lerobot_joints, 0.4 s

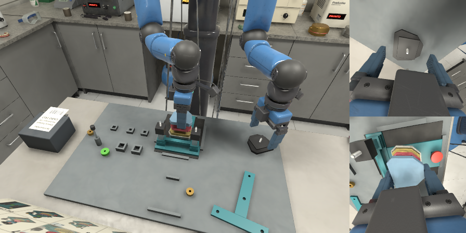R joints -34 9 99 0 -108 122, 418 11 976, 0 -1 -100, -100 -3 0, 64. L joints 11 -3 108 0 -104 -72, 408 277 946, 0 0 -100, -88 -47 0, 92. Torso joints 825. Base. Camera 908 93 1445, -71 -16 -68, -21 98 -1
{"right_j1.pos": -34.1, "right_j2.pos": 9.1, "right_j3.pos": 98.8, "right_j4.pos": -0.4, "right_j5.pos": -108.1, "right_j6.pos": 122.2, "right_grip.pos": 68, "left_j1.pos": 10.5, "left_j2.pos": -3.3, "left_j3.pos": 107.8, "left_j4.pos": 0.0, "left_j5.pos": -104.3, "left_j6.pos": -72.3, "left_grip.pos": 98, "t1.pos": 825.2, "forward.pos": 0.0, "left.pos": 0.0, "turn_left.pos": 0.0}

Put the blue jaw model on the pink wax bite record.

{"right_j1.pos": -34.2, "right_j2.pos": 8.8, "right_j3.pos": 98.2, "right_j4.pos": -0.4, "right_j5.pos": -107.1, "right_j6.pos": 122.3, "right_grip.pos": 58, "left_j1.pos": 10.5, "left_j2.pos": -3.3, "left_j3.pos": 107.9, "left_j4.pos": 0.0, "left_j5.pos": -104.3, "left_j6.pos": -72.3, "left_grip.pos": 98, "t1.pos": 825.2, "forward.pos": -0.1, "left.pos": 0.1, "turn_left.pos": 0.0}
